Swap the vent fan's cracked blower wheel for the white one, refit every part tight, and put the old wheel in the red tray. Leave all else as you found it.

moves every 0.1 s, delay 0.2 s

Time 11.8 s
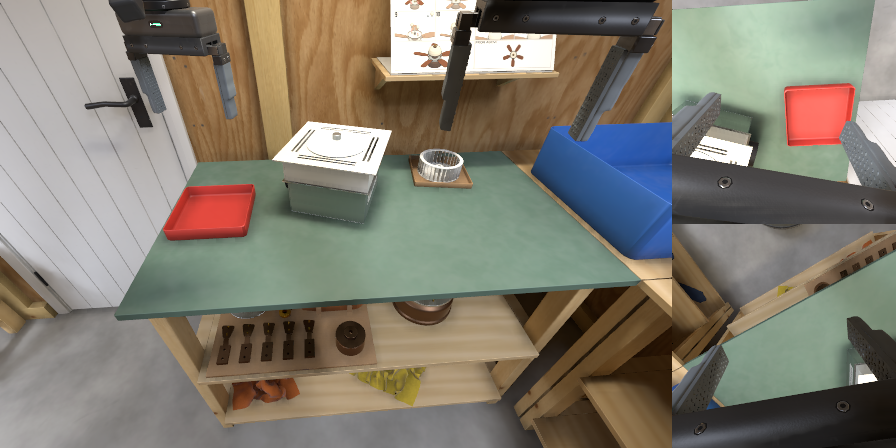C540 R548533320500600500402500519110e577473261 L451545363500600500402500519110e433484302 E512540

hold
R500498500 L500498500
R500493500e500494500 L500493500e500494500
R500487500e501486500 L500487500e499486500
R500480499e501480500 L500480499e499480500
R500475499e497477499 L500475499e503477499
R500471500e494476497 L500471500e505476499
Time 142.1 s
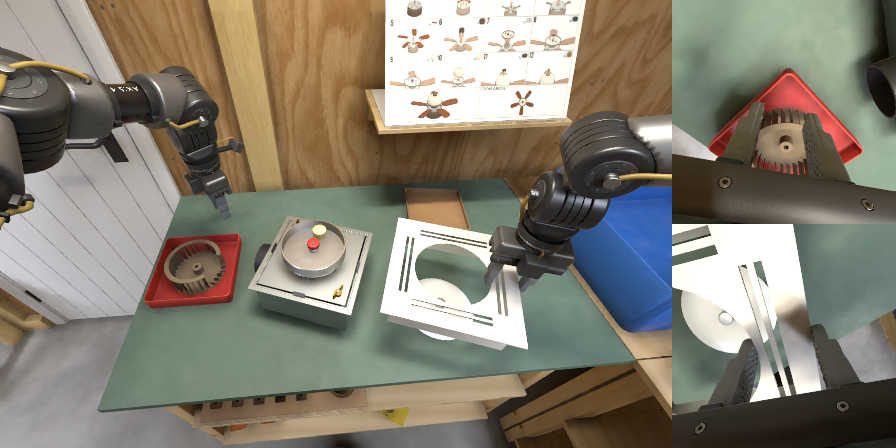C547 R585627328501600500597499475049e634534302 L435633379500600500563500422037e418541323 E500547

R459460510e469472513
R454465510500500501500e461470514
R449475511e455470515
R446483512e452478517
R445491513e451490519 Le499504500
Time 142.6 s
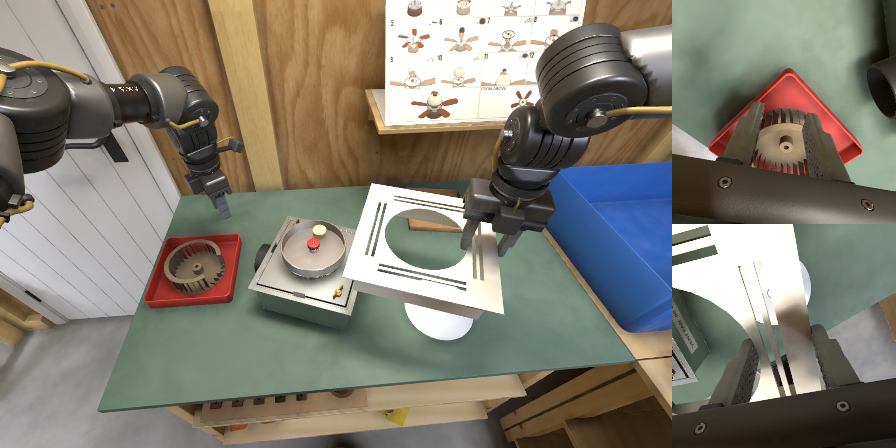C547 R566606332501600500597499474049e620518306 L435633379500600500563500422037e418541323 E500547

R444496513e451497519
R444499513e449501518
R443499513e449502515
R444501513e449504513
R446505512e450507511
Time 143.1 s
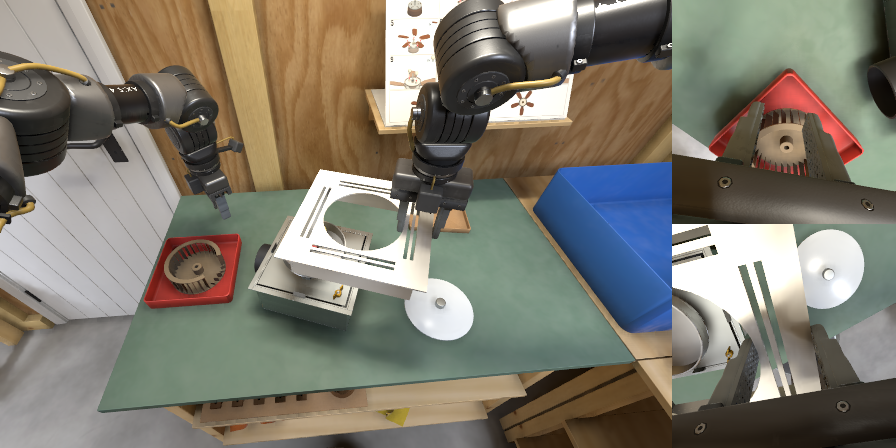C547 R538603338501600499597499474049e594512315 L435633379500600500563500422037e418542322 E500547

R459514509501501501500e461512509
R474520506
R489515503
R497505501
hold
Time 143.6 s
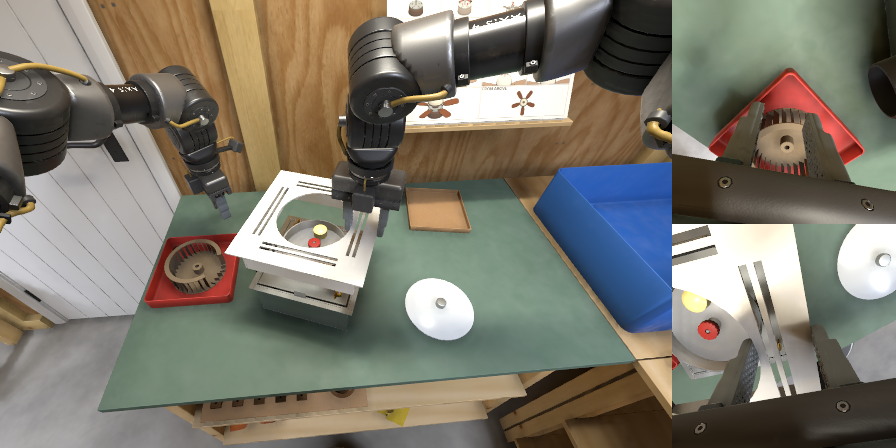C547 R518609342501600500596499473049e572517320 L435633379500600500563500422037e418542323 E500547

hold
hold
hold
R500509501500500501500
R500519502
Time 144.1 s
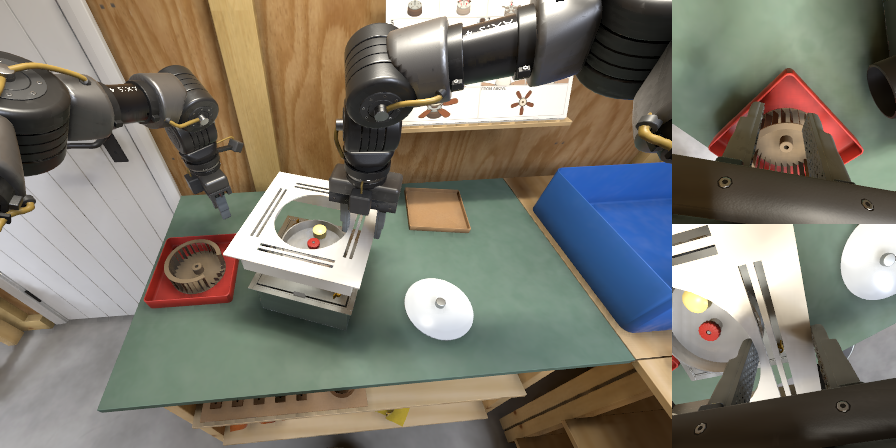C547 R517609343500600500596500474049e571518321 L435633379500600500563500422037e418542323 E500547

R500528501
R500530500
R500525500
R499517500
R500510500
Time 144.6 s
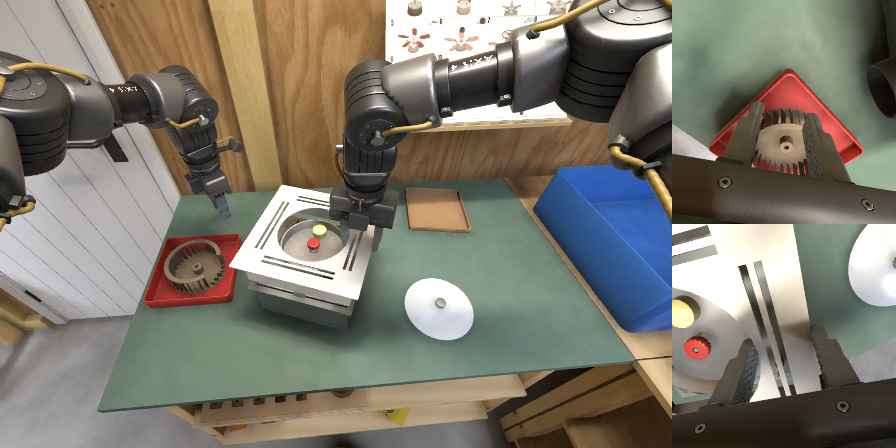C547 R517622343500600500596500473049e570527324 L435633379500600500563500422037e418542323 E500547

R500507500500500500513
R500504500500500500500
hold
hold
R501497499
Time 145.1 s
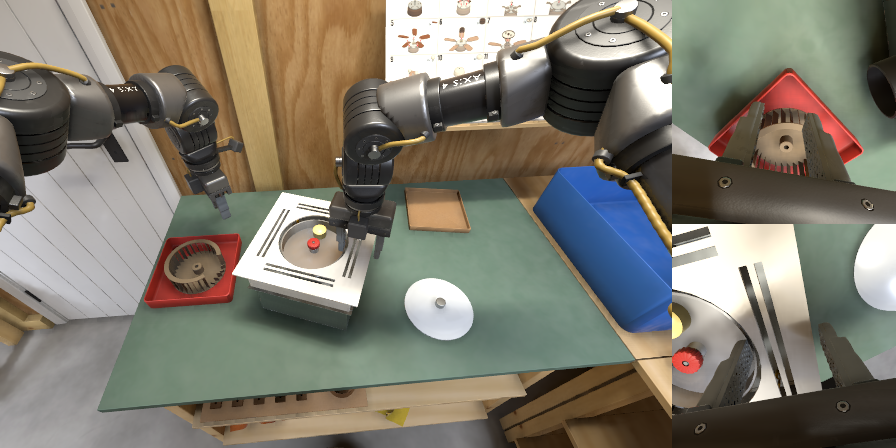C547 R517625343500600500596500474062e569529325 L435633379500600500563500422037e418542323 E500547

R504487498
R509477497500500500484
R525477494e526480493
R542485490e541482491
R552498488e550493492
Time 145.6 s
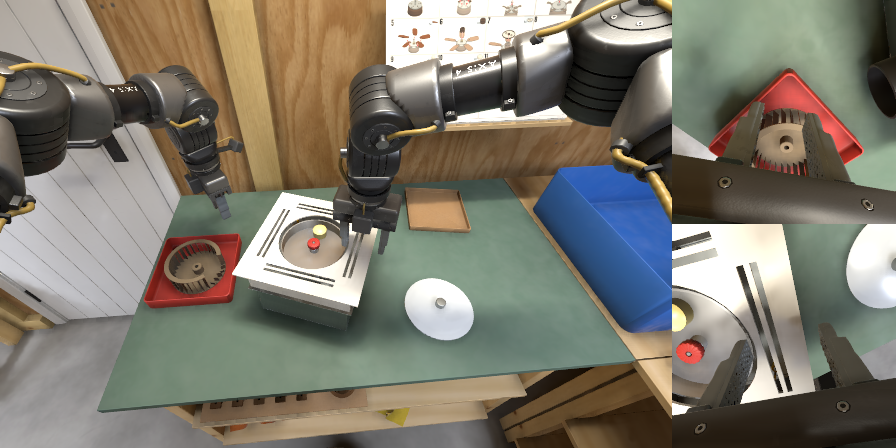C547 R520619343500600500596500474062e572526324 L435633379500600500563500422037e418542323 E500547

R553511488e550504493
R548524489
R543533490
R539539490
R537541491
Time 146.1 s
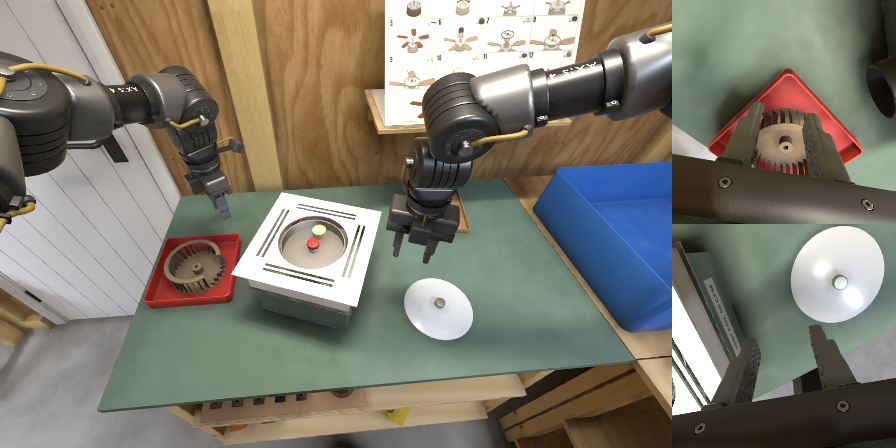C547 R544624337500600500596500474046e593524320 L435633379500600500563500422037e417542323 E500547

R535543491
R533543492e524528496
R523540494e516529498
R513533497e512532499
R505520499e508524499
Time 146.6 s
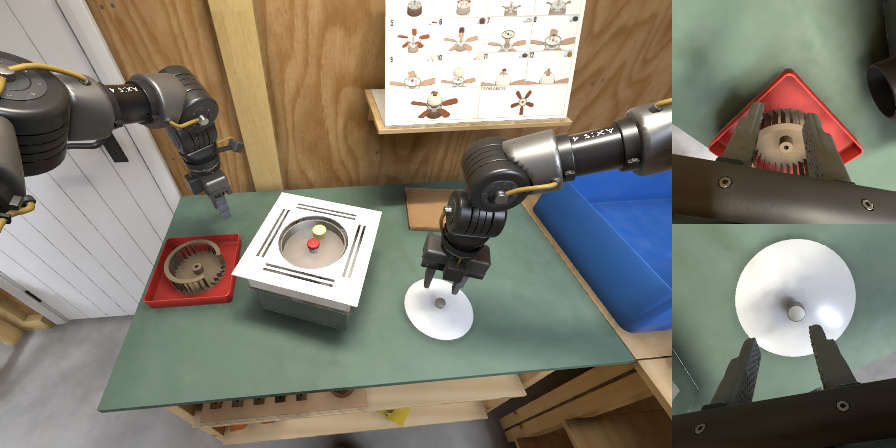C547 R562647333500600499596500474046e610542319 L435633379500600500563500422037e417542323 E500547

hold
hold
hold
hold
hold
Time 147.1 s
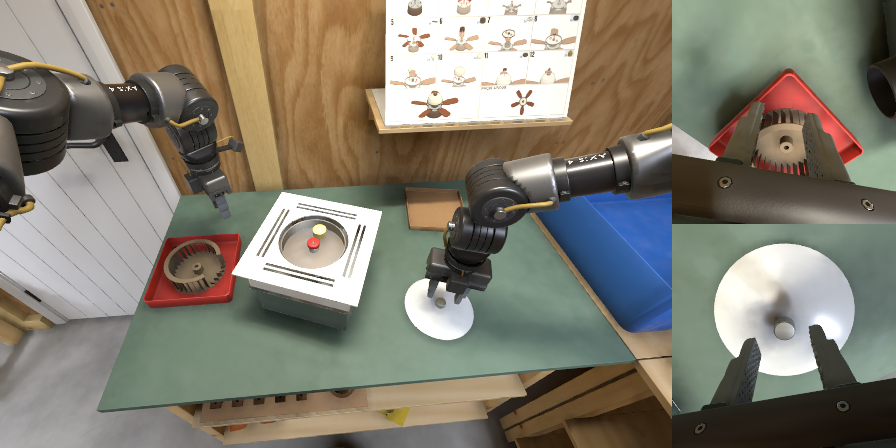C547 R564652333500600500596500474046e612548319 L435633379500600500563500422037e418542323 E500547

R500510500
R500520501
R501520500
R500513500
R500506500
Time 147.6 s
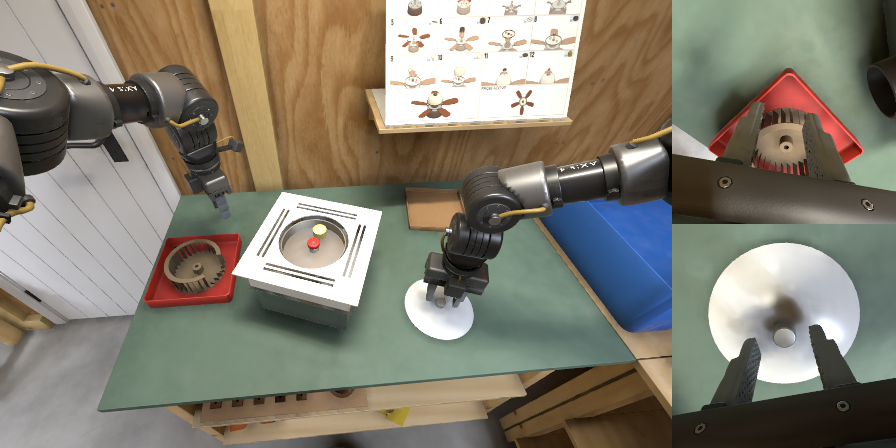C547 R564657333500600499596500474046e612551319 L435633379500600500563500422037e418542323 E500547

hold
hold
R500500500500500500460
R500500500500500500460
R500500500500500500460
R500500499500500500464
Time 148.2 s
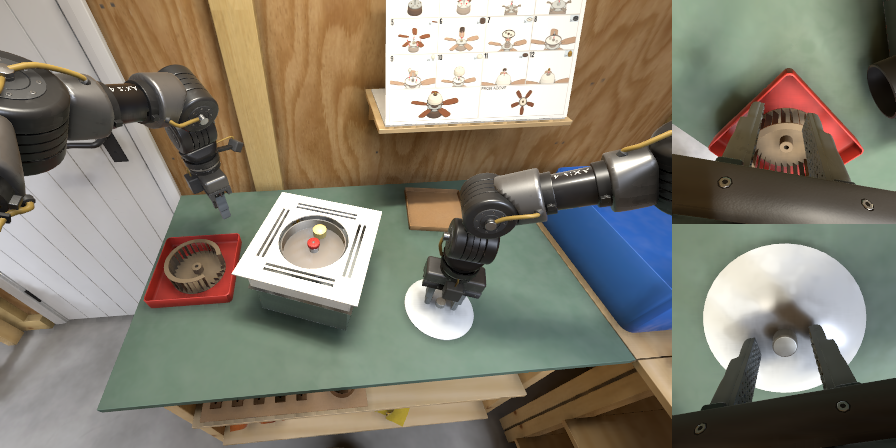C547 R564659333500600500596500474046e611553319 L435633379500600500563500422037e418542323 E500547

hold
hold
R500497500
R499486500
R497473501500501500500
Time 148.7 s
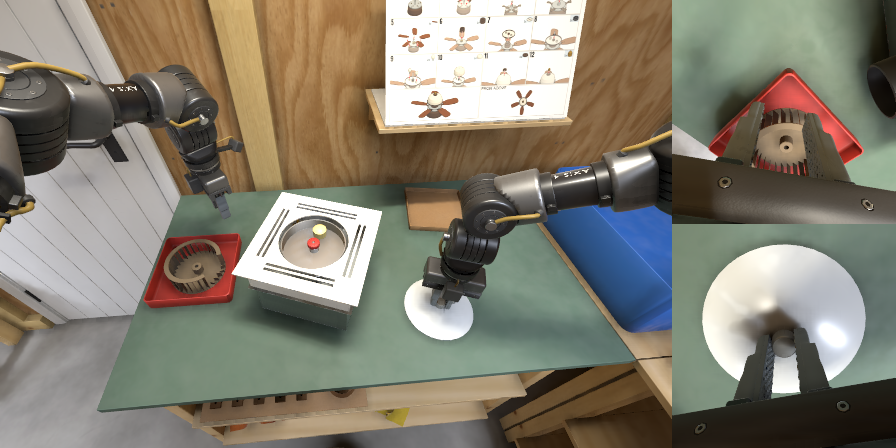C547 R564659333500600500596500474020e611553319 L435633379500600500563500422037e418542323 E500547

R490459502500503500500
R484451504500505500500e493464500
R478447505500506500500e486461501
R476448505500507500500e482464501
R475449506500508500500e481466500
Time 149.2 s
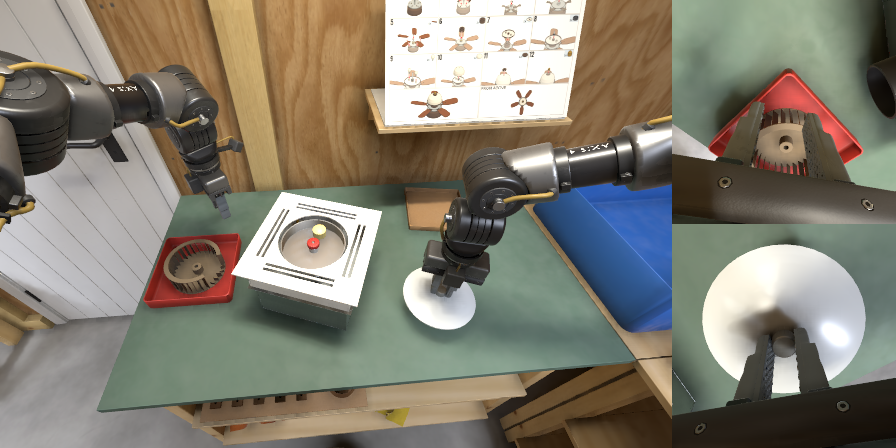C547 R560642334500600500595500469020e609539319 L435633379500600500563500422037e418542323 E500547

R474449506500509500500e480467499
R470453507500510500500e474470500
R464459508500511500500e468474502
R455471511500514500500e459482506
R449481512500516500500e452490508
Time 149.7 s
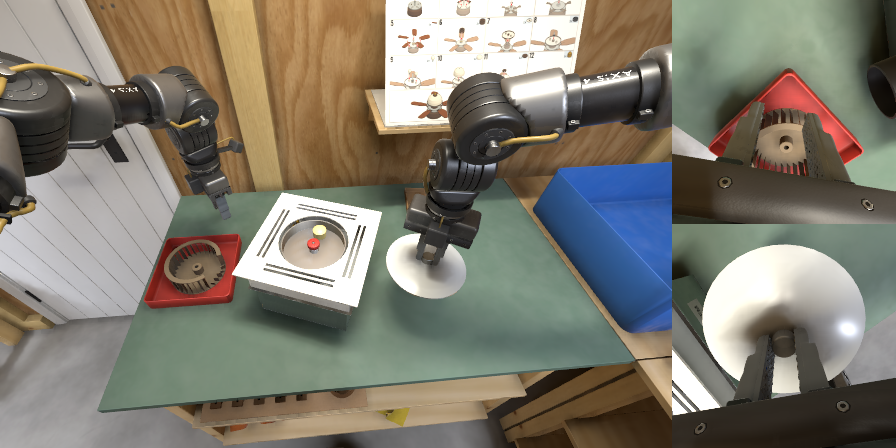C547 R546617337500600500589500455020e597524319 L435633379500600500563500422037e417542323 E500547

R445490513500517500500e445490506
R445494514500517500500e444492503
R444496514500518500500e444500503
R445497513500518501500e446506502
R445499513501517501500
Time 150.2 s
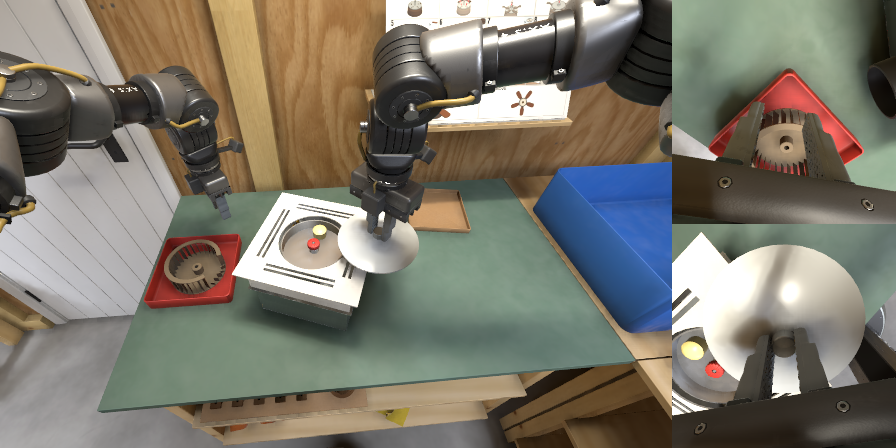C547 R522610342500600500575499434020e576519321 L435633379500600500563500422037e418542323 E500547

R448504512501516500500
R460512509501513500500
R474518506500508500500
R489514503500504501500
hold
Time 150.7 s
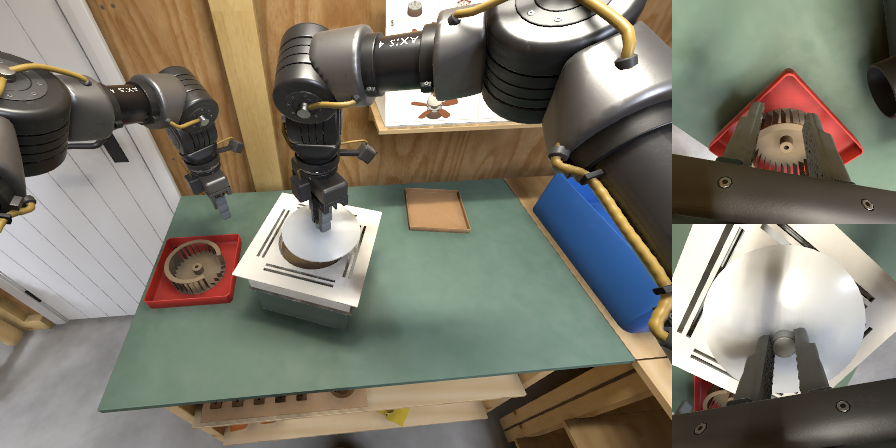C547 R496611348500600500553500415020e549525320 L435633379500600500563500422037e418542323 E500547

R501500500
hold
hold
hold
R501506501
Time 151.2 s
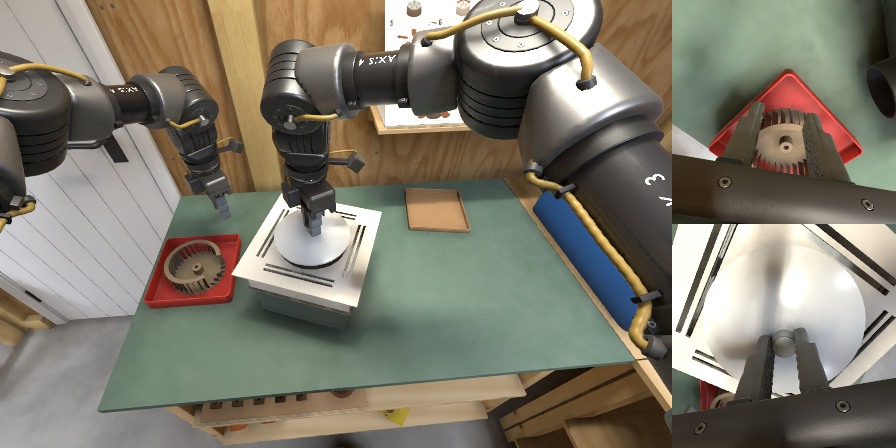C547 R493615349499600500550500413020e546528321 L435633379500600500563500422037e417542323 E500547

R502510501
R501510500
R500506500
R500505500
R500505500
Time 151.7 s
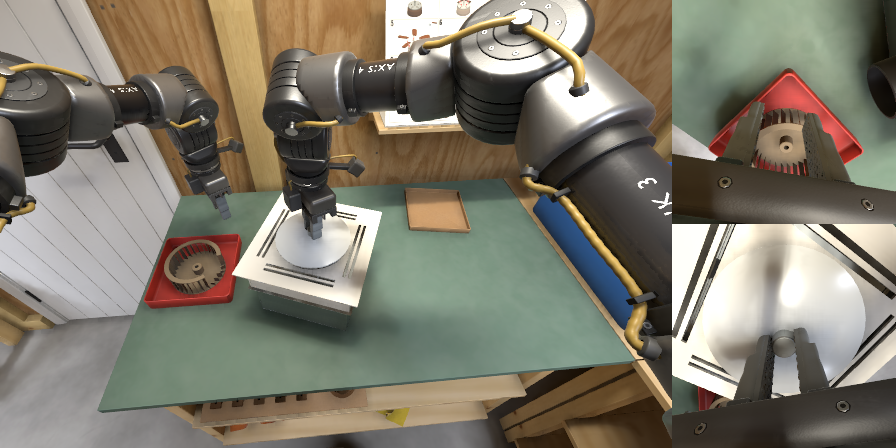C547 R493618349500600500550500413020e546530321 L435633379500600500563500422037e418542323 E500547

R500506500
R500509500
R500513500
R500516500
R500519500
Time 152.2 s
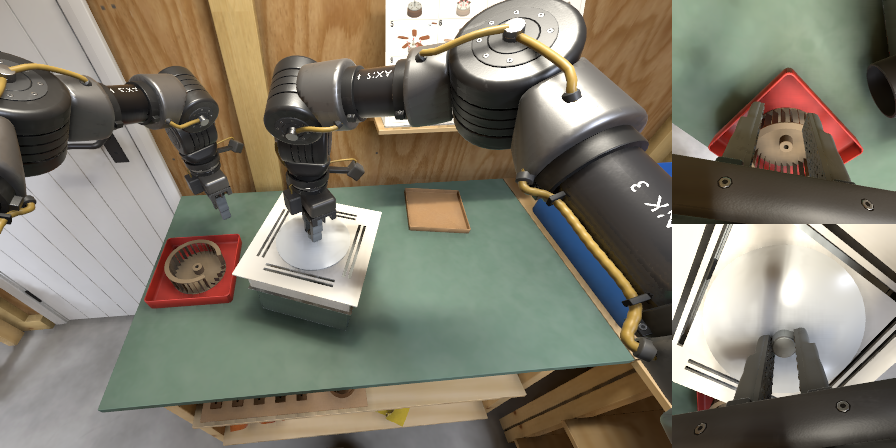C547 R493620350500600500550500413020e545532322 L435633379500600500563500422037e418542323 E500547

R500523500
hold
R499501503499500500500
hold
hold
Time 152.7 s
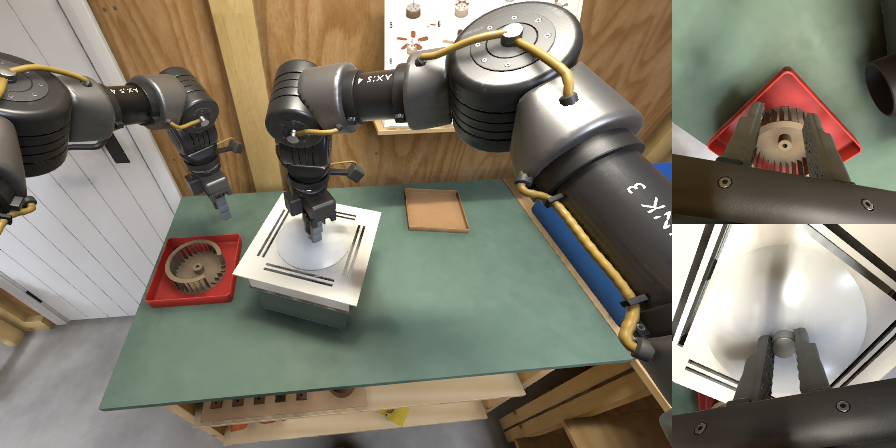C547 R493620351499600501550501413020e546533323 L435633379500600500563500422037e417542324 E500547

hold
hold
R500499503501500500500
R500497503
R500497503501500499500
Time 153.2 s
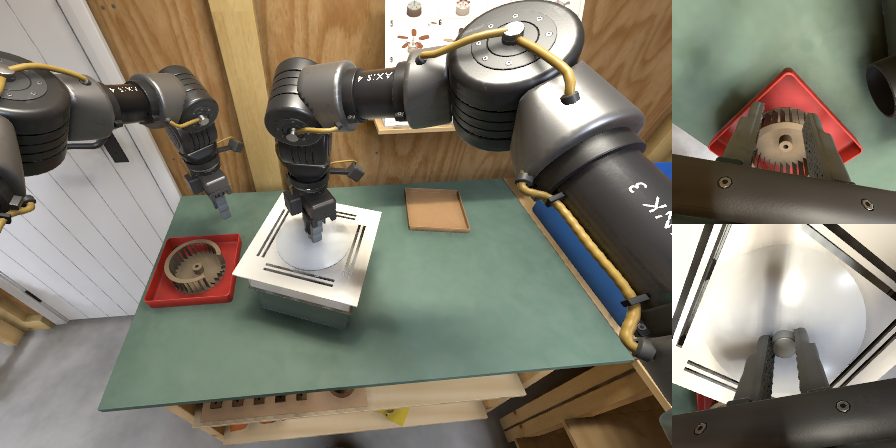C547 R493620350499600500550500413020e546532322 L435633379500600500563500422037e418542323 E500547

L500501500
hold
hold
hold
R500499503
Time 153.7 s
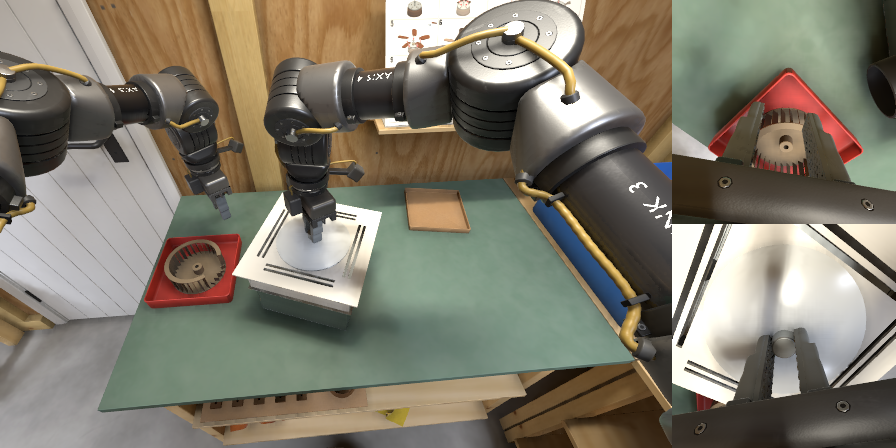C547 R493620349500600500550500413020e546532322 L435633379500600500563500422037e418542323 E500547

R500500503501500500526
hold
R500501503
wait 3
R500497499 L501498497500497500463
R500485499 L503494488500483500500
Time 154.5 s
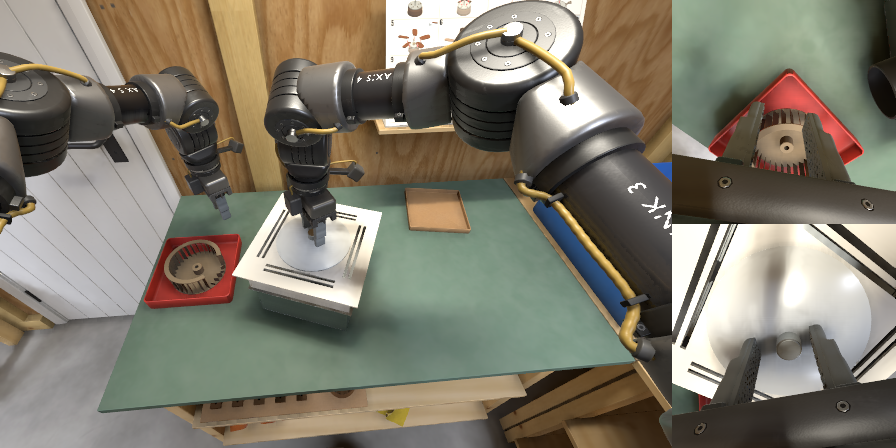C547 R494620350500600501550501413046e546532321 L435634379500600500563500422037e418542323 E500547

R503474497500502500460 L506490478500467500500
R512473486500509500460e518474497 L507486470500456500500
R523481475500516500460e531476499 L508484467500453500500e473490490
R530490469500519500470e538483501 L509483466500451500500e478484489
R531498468500520500500e537488501 L510484466499450500500e482482489
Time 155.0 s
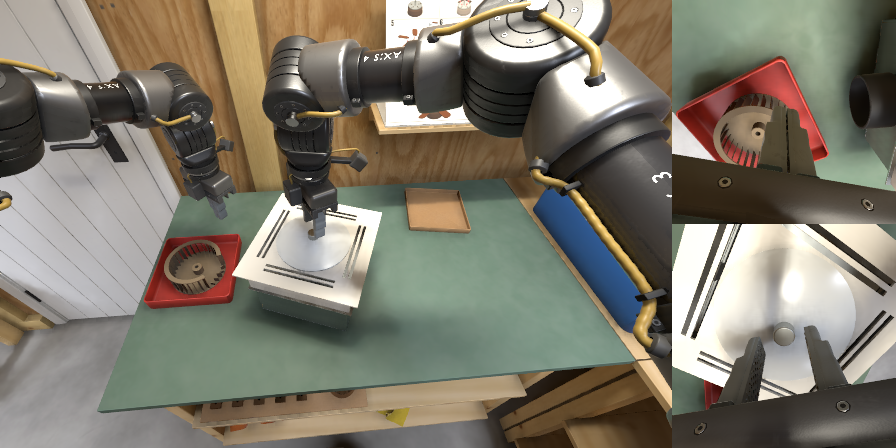C547 R495613348500600501546501411031e549526321 L438630371500600500587500451000e410541320 E500547

R531504468499520500500e535493501 L510485467499450500500e486481490
R530505468499521500500 L509486467499450500500e487484490
R529506468499521500500 L508486466499450499500e489483490
R529506468500521500500 L508486466499450499500e489485490
R530509468500520500500 L509488467499451500500e492487492
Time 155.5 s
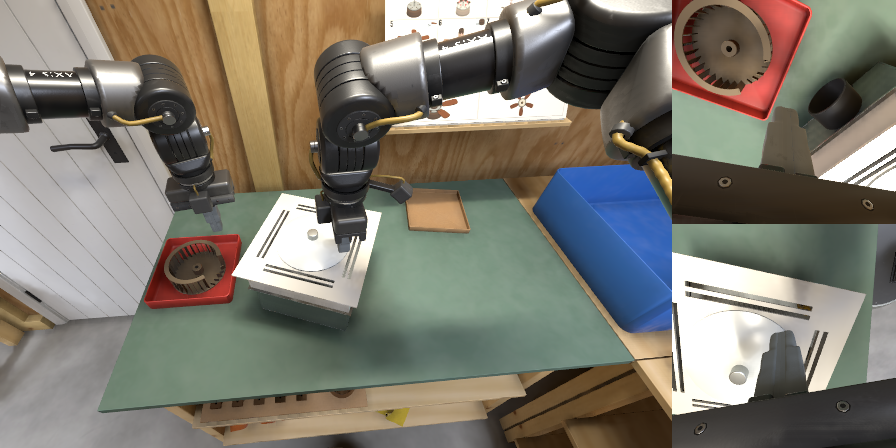C547 R512612331500600501509501400000e570521322 L442622353500600500591500542000e399531313 E500547

R529513469499519500500 L509492468499452500500e495488493
R523519475499516500500 L507502473499460500500e498496497
R516523483499511500500 L505511480499470500500e497504500
R508517491499506500500 L503512489499483500500
R502508498
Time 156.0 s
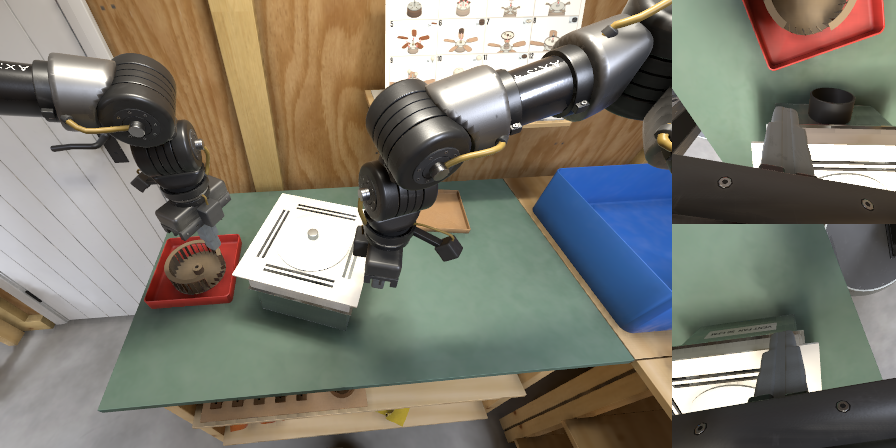C547 R524617318500600501479501402000e580525323 L446618339500600500540500592000e396526311 E500547

L500500500500499500500
hold
hold
L500500500
hold
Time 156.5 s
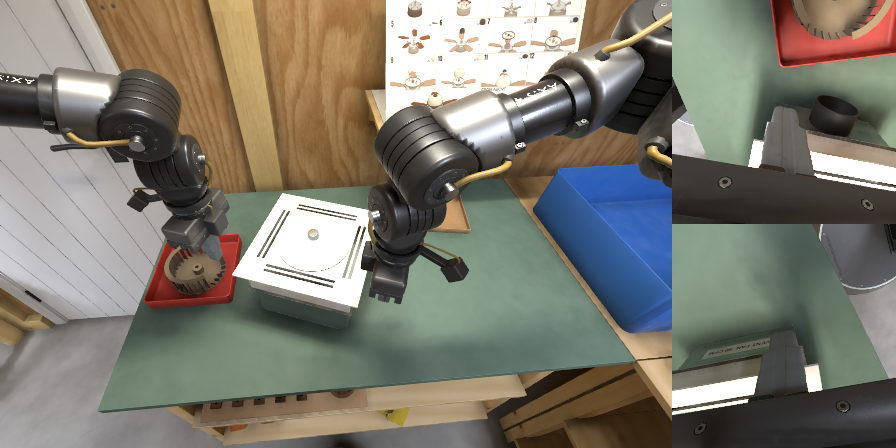C547 R526622315500600500474500403000e582528324 L447621336500600500525500597000e397528311 E500547

L499501500
hold
hold
hold
R499503502506500504500 L503504501503500493500
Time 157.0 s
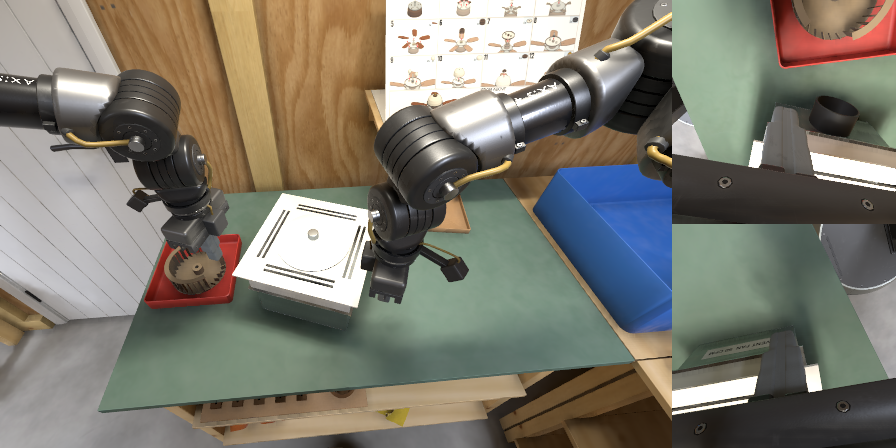C547 R526622315500600500474500403000e582528324 L447621336500600500526500597000e396528311 E500547

R497506505512500508500 L506507503506500487500
R495508505515500510500 L507509504507500483500
R494507505515500510500 L507509504507500483500
R495507506515500511500 L507509504508500483500
R496509507514500510500 L508509505508500484500
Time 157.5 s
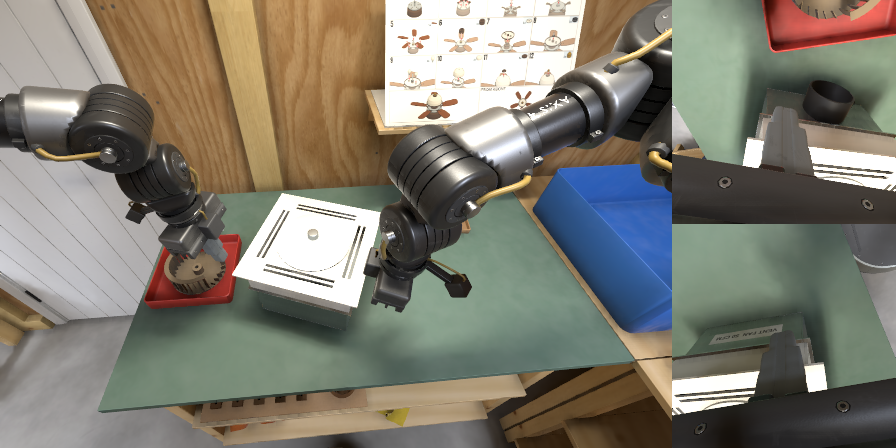C547 R525624317489598516473512404000e584530324 L449624337517598507525489596000e388533307 E500547

R495518508509500507500 L510517505505500490500
R493527509504500503500 L512527506
R493531511 L512532506500500499500
R495530511 L512530506e513518512
R495527509 L510527504e511514510
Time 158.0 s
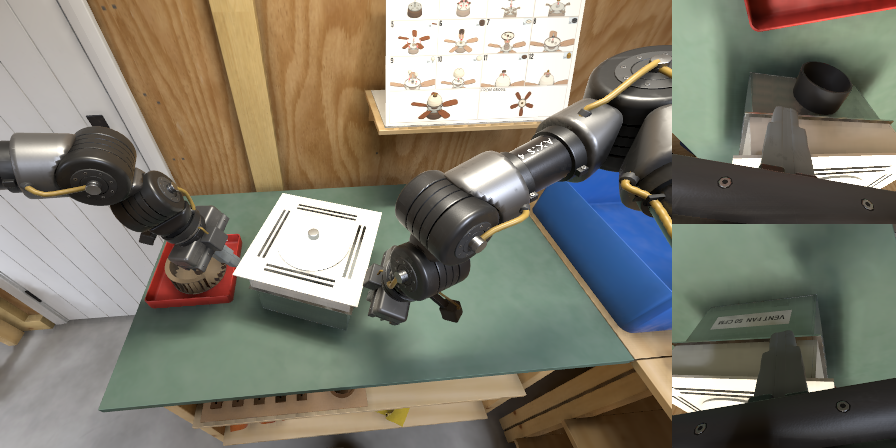C547 R522633321478592531471524407000e586541326 L454633340534593515522476595000e379546303 E500547

R494522507 L509522502
R490513506 L511513499
R486505505e486502503 L515505497
R485500504 L515500496
R485499504 L515500496
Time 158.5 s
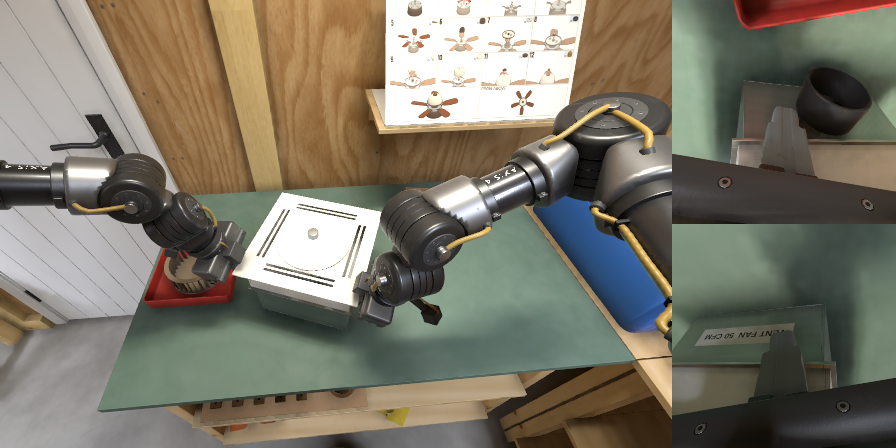C547 R518643325478593531471524407000e585553327 L459643341534593515522476595000e384552307 E500547

R487498504 L512499497
R487495506 L513496499
R489494515 L514495507
R490494525 L516495517
R493494535 L519496527
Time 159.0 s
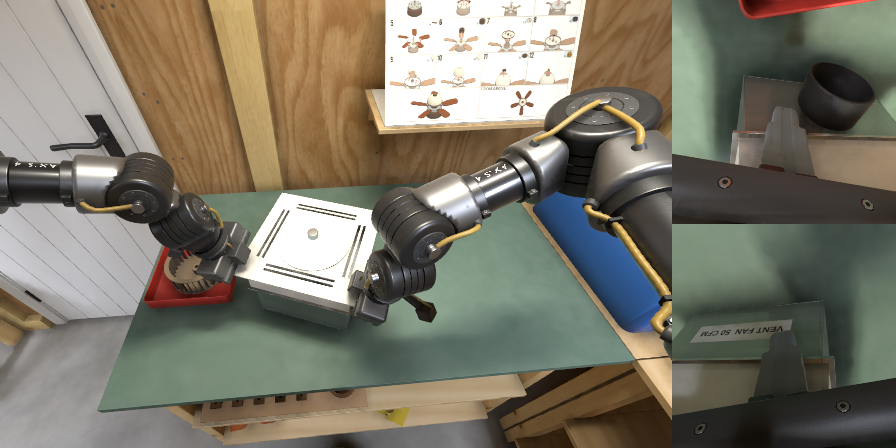C547 R517643326480593529473523407000e582552328 L461643342532594516521477595000e387552310 E500547

R495495539 L521496532
R495494540 L522496533
R495494539e505498500 L521495533
R495494540e503496500 L521495534
R495494540 L521495533
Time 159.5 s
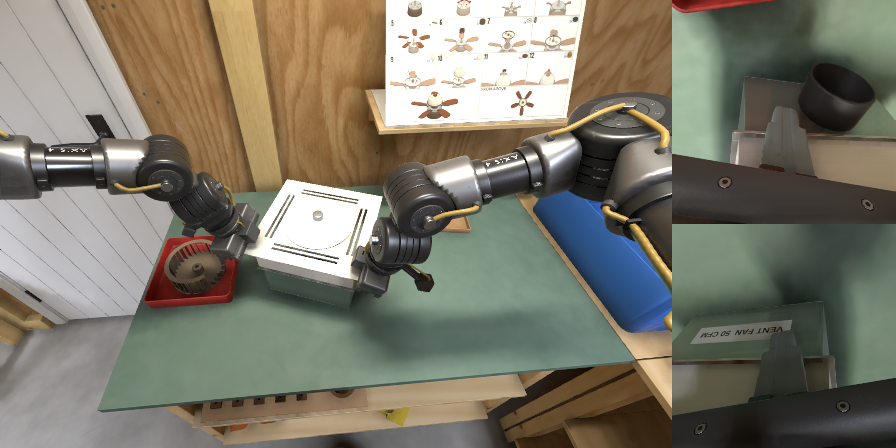C547 R520643342480594529472523407000e589553327 L463643357531594515521478595000e395552315 E500547

R494494536 L521495529
R493494530 L520496524
R491497519 L518498513
R491499508 L514501504
R499500500 L503501502e496500499
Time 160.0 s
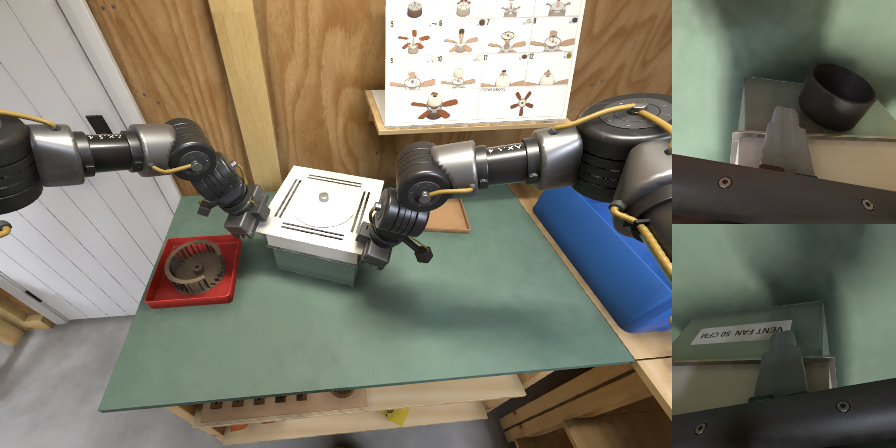C547 R522644355480594529472523407000e591553326 L465644370531594515521478595000e403553319 E500547

R509498497 L493500504
R513491494 L488492503
R512482493 L487483499
R507472490 L489471496
R507467488e510474495 L487467494
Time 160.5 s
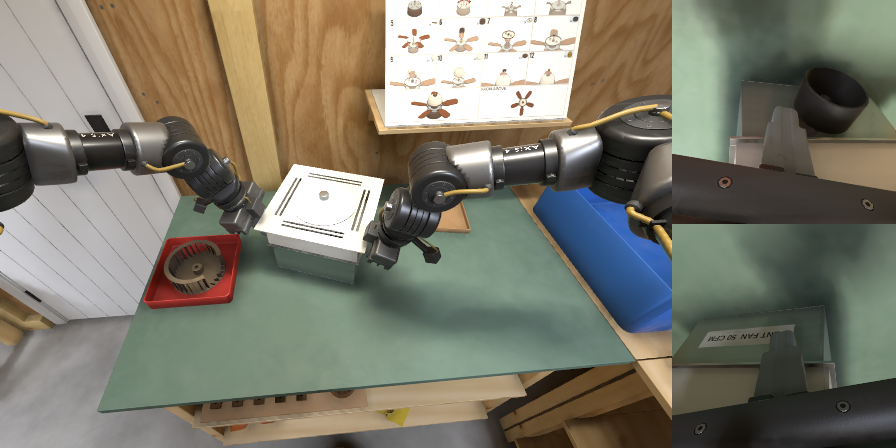C548 R525641353478593531471524407000e595553325 L462642370534593515522477595000e401552317 E500547

R507467488e507473495 L487467494
R507472490499500499500e505475495 L489472495499500501500
R506481492494500496500 L491480496497501507500
R505488494489500492500 L492487496494500513500
R504492494485500490500 L493491496493500516500
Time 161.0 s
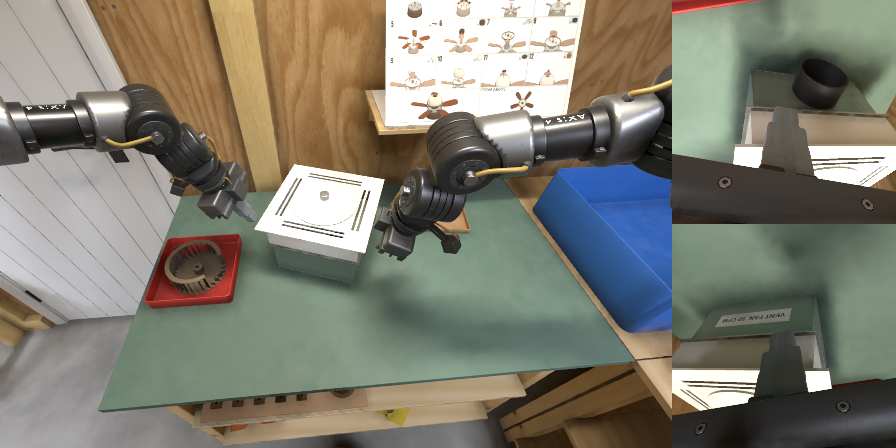C547 R529627349479593530471524407000e600541323 L457627368533593515522477595000e395543314 E500547

R504492494484500489500 L493492496492500517500
R504492493484500489500 L492491495492500517500
R504492494486500490500e471483502 L493491495493500516500
R503495496491500493500 L495494497496500511500
hold
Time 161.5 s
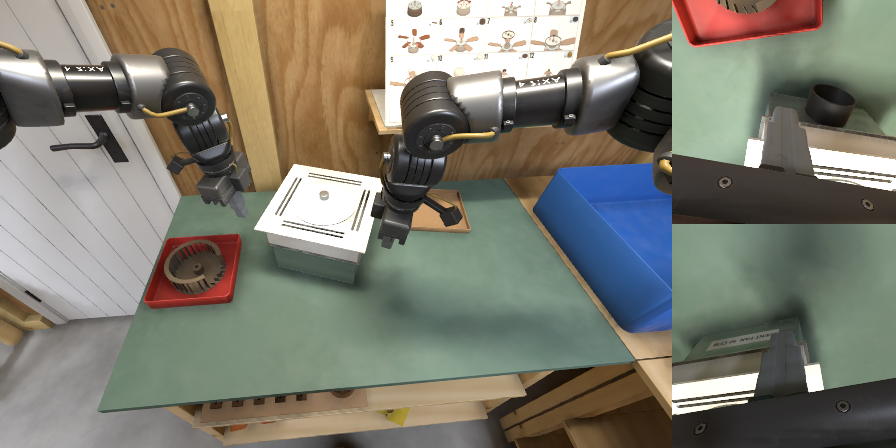C547 R531622345497600504474503403000e587532324 L452622366504600501526497597000e412532319 E500547

R500500499
hold
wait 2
L501499499
R500500499
hold
